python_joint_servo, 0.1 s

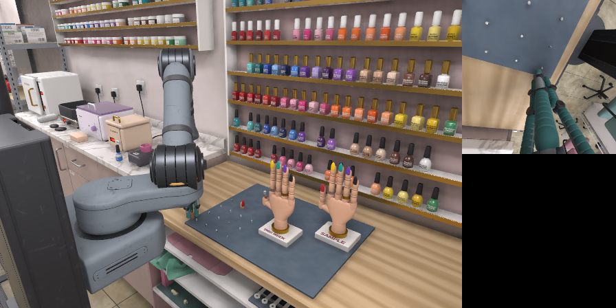R joints 32 -81 40 122 -6 21 72, 402 155 33, 0 0 -100, -46 -89 0, 16. Torso joints 762. Base. Camera -187 -622 620, 67 65 -36, 69 -72 -2
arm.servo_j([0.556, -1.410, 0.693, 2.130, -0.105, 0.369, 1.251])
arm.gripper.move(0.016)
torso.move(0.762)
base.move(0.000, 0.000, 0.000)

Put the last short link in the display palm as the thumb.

arm.servo_j([0.554, -1.406, 0.674, 2.134, -0.109, 0.386, 1.244])
arm.gripper.move(0.010)
